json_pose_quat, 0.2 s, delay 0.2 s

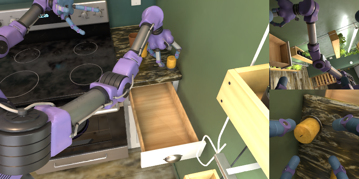R 831 -404 275, 25 -26 -93, 11 97 -23, 102, tips 0 -61 179, 60 0 179, 0 61 179, -61 0 179. L 752 22 516, -17 -98 1, 36 -6 93, 195, tips 0 110 179, 110 0 179, 0 -110 179, -110 0 179. Camera -79 -553 941, 65 25 -72, 33 -94 -3
{"right": {"position": [0.831, -0.404, 0.275], "rotation": [0.134, 0.038, 0.982, -0.125], "gripper": 0.102, "thumb": [0.000, -0.061, 0.179], "index": [0.060, 0.000, 0.179], "middle": [0.000, 0.061, 0.179], "ring": [-0.061, 0.000, 0.179]}, "left": {"position": [0.752, 0.022, 0.516], "rotation": [0.683, 0.700, 0.072, -0.194], "gripper": 0.195, "thumb": [0.000, 0.110, 0.179], "index": [0.110, 0.000, 0.179], "middle": [0.000, -0.110, 0.179], "ring": [-0.110, 0.000, 0.179]}}

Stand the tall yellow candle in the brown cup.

{"right": {"position": [0.839, -0.337, 0.309], "rotation": [0.196, -0.035, 0.970, -0.139], "thumb": [0.000, -0.062, 0.179]}}
